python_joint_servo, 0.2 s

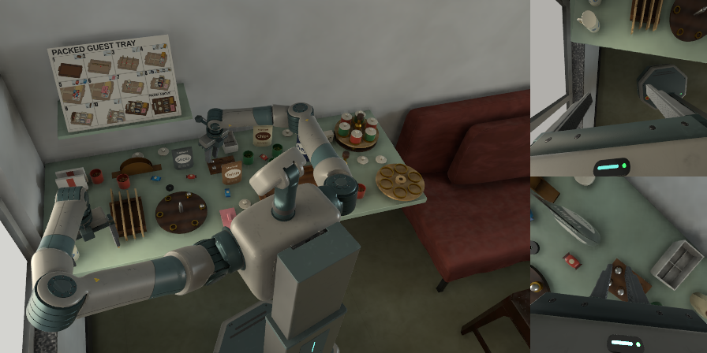R joints 84 23 -95 79 -102 74 -137, 733 -106 43, 17 4 -98, 26 -97 0, 30. L joints 19 122 -15 128 118 -76 25, 345 494 290, 0 0 -100, 0 -100 0, 128. Torso joints 661. Base. Camera -576 509 1558, 54 -38 -75, -54 -84 4
right.servo_j([1.463, 0.403, -1.656, 1.380, -1.773, 1.293, -2.390])
right.gripper.move(0.030)
left.servo_j([0.329, 2.127, -0.269, 2.237, 2.055, -1.335, 0.440])
left.gripper.move(0.128)
torso.move(0.661)
base.move(0.000, 0.000, 0.000)

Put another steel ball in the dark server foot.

right.servo_j([1.445, 0.401, -1.662, 1.372, -1.788, 1.274, -2.391])
left.servo_j([0.330, 2.127, -0.270, 2.237, 2.055, -1.335, 0.440])
